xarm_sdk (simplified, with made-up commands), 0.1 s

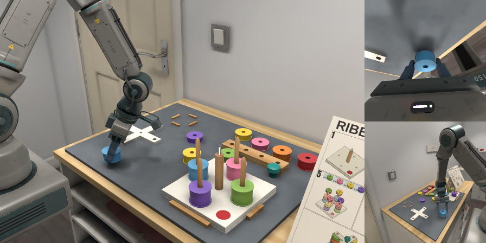R 365 -17 57, -27 32 -91, -76 -65 1, 54. Base. Camera -144 -839 597, 63 65 -43, 71 -71 -3
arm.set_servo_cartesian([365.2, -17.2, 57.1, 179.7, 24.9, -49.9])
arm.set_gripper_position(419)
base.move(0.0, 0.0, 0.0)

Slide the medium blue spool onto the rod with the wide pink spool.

arm.set_servo_cartesian([379.0, -44.5, 95.8, 179.6, 24.9, -49.9])
arm.set_gripper_position(343)
